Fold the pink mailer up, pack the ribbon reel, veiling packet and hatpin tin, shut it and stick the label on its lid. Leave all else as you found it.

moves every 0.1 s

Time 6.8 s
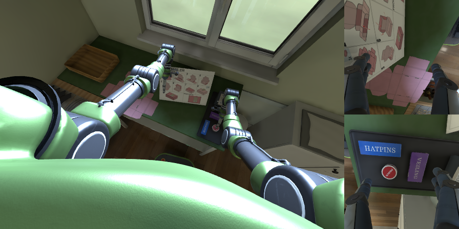C567 R587731345500600500524500597126t500425646i512574647m488574647e569643284 L489699402500600500476500403126t500575645i512426647m488426647e471612341 E514567

R500499499 L499498497
B500502500
B498508499
B496516499
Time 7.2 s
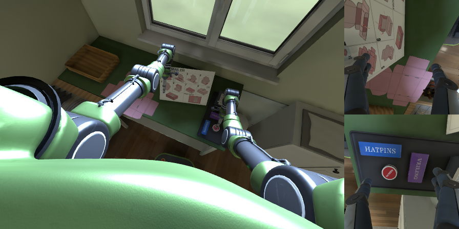C567 R587731345500600500524500597126t500425646i512574647m488574647e569643284 L488699402499600500476499403126t500575645i512426647m488426647e470612341 E514567

B495524498
B493531498
B492539497
B490546497
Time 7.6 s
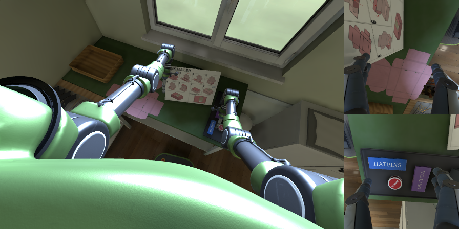C567 R586731345500600500524500597126t500425646i512574647m488574647e568643284 L488699402500600500476499403126t500575645i512426647m488426647e470612341 E514567

B489552496
B488556495
B487561495
B486564495
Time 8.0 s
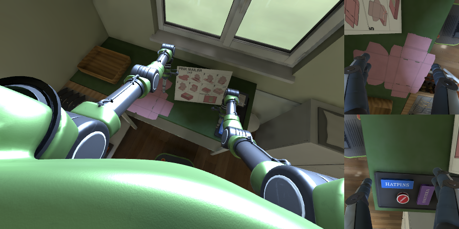C567 R587731345500600500524500597126t500425646i512574647m488574647e572643284 L489699402500600500476499403126t500575645i512426647m488426647e474612341 E514567

B485568495
B485569495
B485571495
B485570495
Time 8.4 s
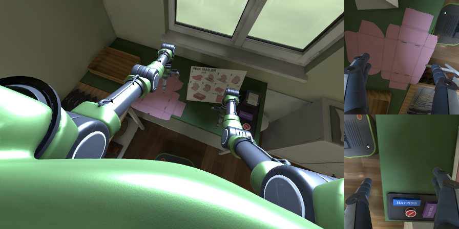C567 R587731345500600500524500597126t500425646i512574647m488574647e573643285 L489699402500600500476500403126t500575645i512426647m488426647e475612341 E514567

B486570495
B486568495
B486565495
B487561495
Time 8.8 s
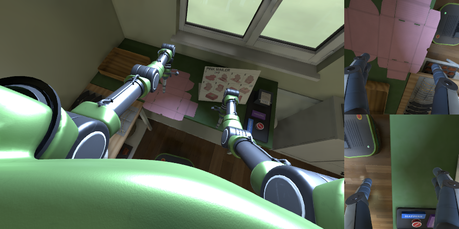C567 R588731345500600500524500597126t500425646i512574647m488574647e573643284 L489699402500600499476499403126t500575645i512426647m488426647e475612341 E514567

R500499498 B488557496
B489552496
B490545496
B491539497
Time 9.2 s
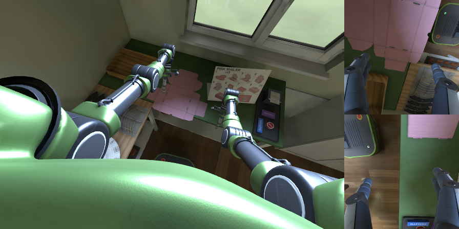C567 R588731345500600500524500597126t500425646i512574647m488574647e571643284 L490699402500600499476500403126t500575645i512426647m488426647e472612342 E514567

B493532498
B495524498
B497516498
B498509499
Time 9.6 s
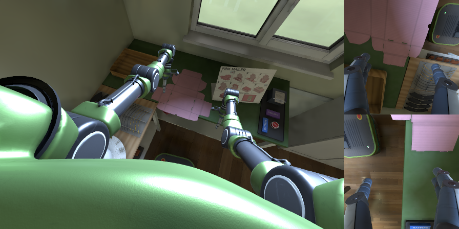C567 R588731345500600500524500597126t500425646i512574647m488574647e571643284 L490699402500600499476500403126t500575645i512426647m488426647e473612342 E514567

hold
hold
hold
hold
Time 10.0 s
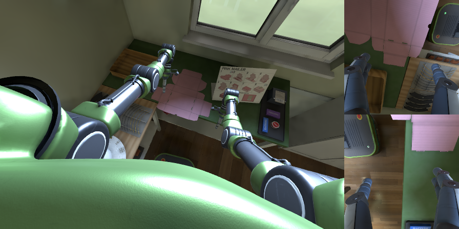C567 R587731345500600500524500597126t500425646i512574647m488574647e569643284 L489699402500600500476499403126t500575645i512426647m488426647e471612342 E514567

hold
hold
E491490
E471469
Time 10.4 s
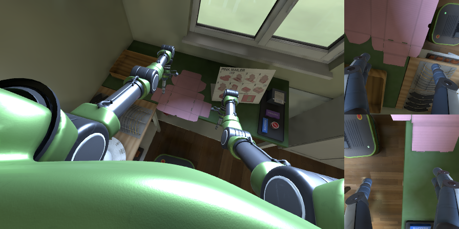C566 R586731346500600500522500598126t500425646i512574647m488574647e569643285 L487699402500600499478499403126t500575645i512426647m488426647e470612341 E513566

E450447
E442440
E456454
hold
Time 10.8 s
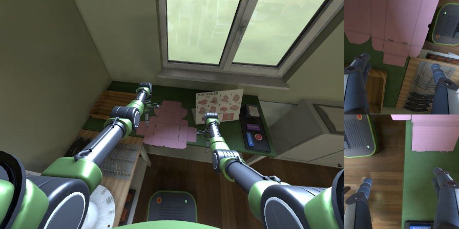C553 R562733358500600500502500600126t500425646i512574647m488574647e558646295 L454701392500600499498499400126t500575645i512426647m488426647e449614329 E501553

hold
hold
hold
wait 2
R494496516507497499500 L498493513507503501500
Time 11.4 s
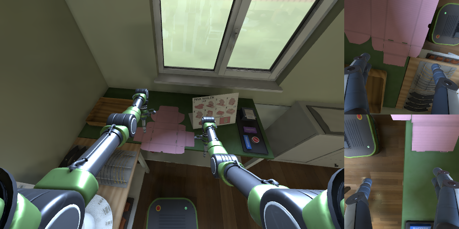C552 R560734359500600500500500600126t500425646i512574647m488574647e557646296 L451702391500600499500499400126t500575645i512426647m488426647e448615328 E500552

R488491534514494498500 L496487528514507503500
R482479548520491496500 L494479541519510504500
R480468550522490496500 L493475544519511504500
R478456547522489495500 L492470542520511504500
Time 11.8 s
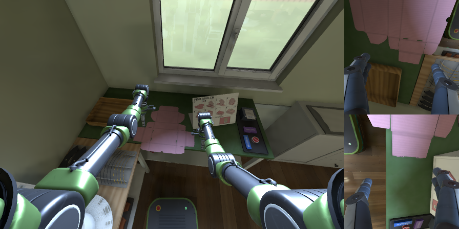C552 R554727374503598520490480597126t500425646i512574647m488574647e554646296 L449696405497598518490518402126t500575645i512426647m488426647e448615327 E500552

R478449542521489496500 L492466537520511505500
R478444538520489495500 L492464531521511505500
R479441535519490496500 L492460526521511505500
R479439533518490496500 L492458522521511505500
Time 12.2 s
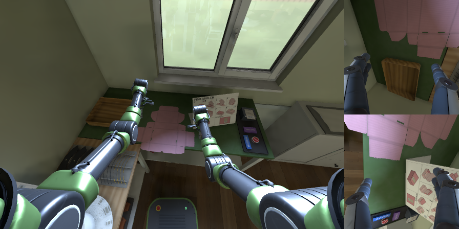C552 R548712386504592539479462590126t500425646i512574647m488574647e551647294 L446686415496593538478536409126t500575645i512426647m488426647e448621323 E500552

R479438531518490496500 L492456518521511505500
R479438530518491496500 L492456516521511505500
R479438529518491496500 L492455514521511504500
R480437528518491496500 L492454513522511504500
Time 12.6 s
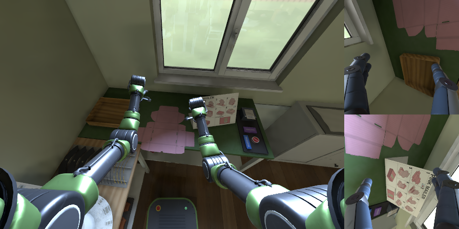C552 R541690398502581559466445577126t500425646i512574647m488574647e548647294 L444670422498579561464556425126t500575645i512426647m488426647e448629317 E500552

R480436528518490496500 L492454512522511504500
R480436527518491495500 L492453511522510505500
R480436527518491495500 L492453511521510505500
R480436527517491496500 L492454511521510505500
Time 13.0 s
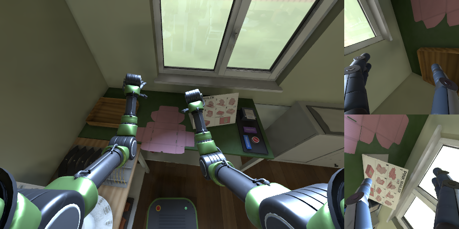C552 R534669408499568573456434561126t500425646i512574647m488574647e545645296 L441655427503563578453569445126t500575645i512426647m488426647e447635311 E500552

R481436527517491496500 L492456510520510504500
R480436527517490496500 L495468507515507503500
R482440524517491496500 L497481503509504502500
R487455517513493497500
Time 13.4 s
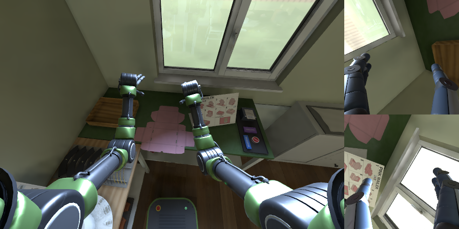C552 R528649417493553584448426543126t500425646i512574647m488574647e542642300 L440645430507550586447575460126t500575645i512426647m488426647e445637309 E500552

R493475509
hold
hold
hold
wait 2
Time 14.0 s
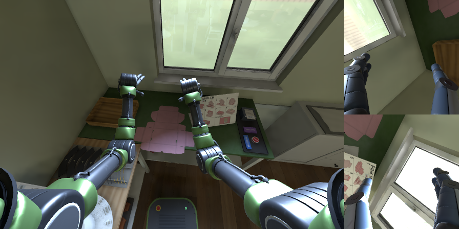C552 R526645419492550586446425538126t500425646i512574647m488574647e541641302 L439645430507550586447575461126t500575645i512426647m488426647e445637308 E500552

hold
R501499498 L501498498
R501499497
hold
R501499498 L501499498
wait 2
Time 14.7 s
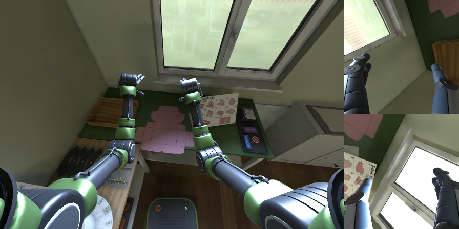C552 R527645418492550586446425538126t500425646i512574647m488574647e541641301 L440644430507550586447575461126t500575645i512426647m488426647e445637308 E500552

L500500498
R500502499e500502502 L500502498e500502502
R500506499e500506502 L500506498e500506502
R500512498e500511502 L500511499e500511502
R501516498e500516502 L501516499e500515502
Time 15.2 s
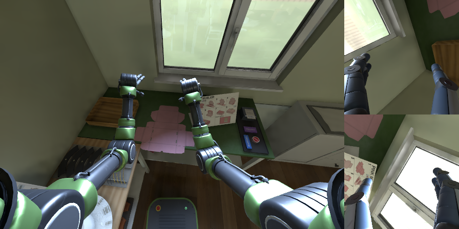C552 R527645418492550586446425538126t500425646i512574647m488574647e541641301 L440645429507550586447575461126t500575645i512426647m488426647e445637308 E500552

R501521499e500520502 L501520499e500520502
R501525499e500524502 L501524499e500524502
R501529499e500527501 L500529499e500527501
R500533499e500529500 L500533499e500528500
